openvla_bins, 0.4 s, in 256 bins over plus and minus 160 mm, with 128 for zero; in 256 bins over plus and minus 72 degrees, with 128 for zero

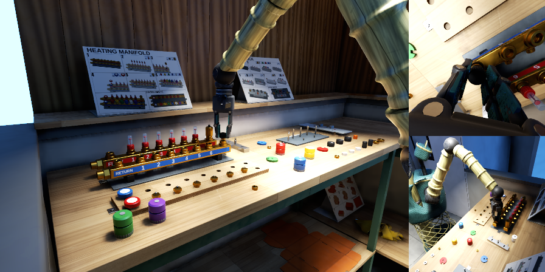R 76 -15 968, 0 97 25, -98 -5 21, 29. Base. Camera 1218, 0 -97 -25

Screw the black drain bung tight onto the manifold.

128 134 129 128 128 128 0 128 128 128
